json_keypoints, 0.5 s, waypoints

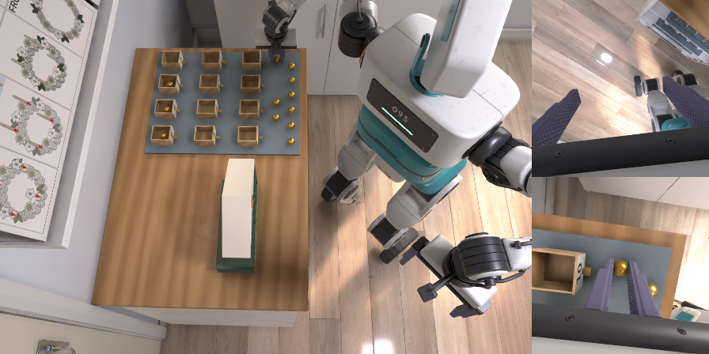R 94 -514 877, -15 -16 -98, -75 67 0, 21. L 377 315 1183, 0 0 -100, 0 -100 0, 128. Base. Camera 709 231 2126, -22 -32 -92, -77 64 -3
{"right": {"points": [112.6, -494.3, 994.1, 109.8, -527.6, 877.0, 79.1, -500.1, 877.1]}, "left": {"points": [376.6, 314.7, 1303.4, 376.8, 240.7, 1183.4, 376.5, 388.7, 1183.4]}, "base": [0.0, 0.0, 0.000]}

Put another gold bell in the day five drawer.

{"right": {"points": [135.5, -514.0, 1050.0, 125.0, -540.3, 933.0, 110.0, -526.8, 933.0]}, "left": {"points": [376.5, 314.8, 1303.4, 376.8, 240.9, 1183.3, 376.4, 388.9, 1183.4]}, "base": [-0.6, 0.0, 0.000]}
